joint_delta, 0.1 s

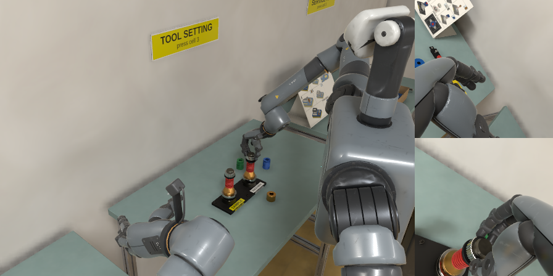R joints 41 114 -82 118 -141 32 -88, 383 -491 1005, -1 -1 -100, 83 -56 0, 30, tips 16 22 123, 26 69 125, 6 68 124, -13 40 63. L joints -17 49 36 128 -92 67 -103, 443 259 1309, 32 -90 -30, -80 -43 42, 96, tips 17 13 122, 29 -106 123, 6 -107 125, -18 -107 121. Torso joints 831. Base. Camera 166 764 1807, 26 -83 -50, -95 -31 1

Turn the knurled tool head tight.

R518441526501547726686485t504529491i499483495m500487495r500500498 L501501499500500500500500 B500500500
